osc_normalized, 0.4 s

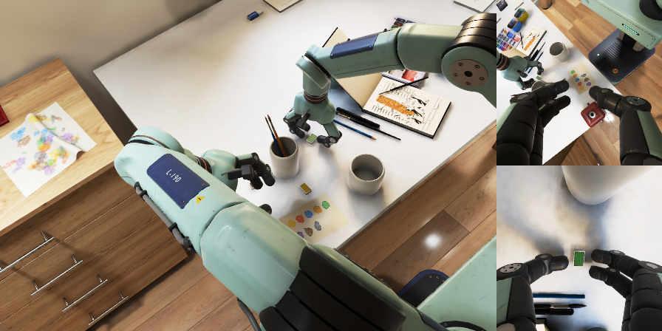R 687 -29 14, 3 1 -100, 96 29 3, 33, tips 0 -29 159, 15 27 160, -15 27 160. L 511 268 260, -15 -55 -82, -81 55 -23, 34, tips 0 29 177, 15 -27 178, -15 -27 178. Camera 165 466 975, 49 -26 -83, -60 -80 -10

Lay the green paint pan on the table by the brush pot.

[0.009, 0.003, -0.059, -0.012, 0.030, 0.001, 0.57, 0.000, 0.000, 0.000, 0.000, 0.000, 0.000, 0.000, 0.000, 0.000, 0.000, 0.000, 0.000, 0.000, 0.000, 0.000, 0.55, 0.000, 0.000, 0.000, 0.000, 0.000, 0.000, 0.000, 0.000, 0.000]
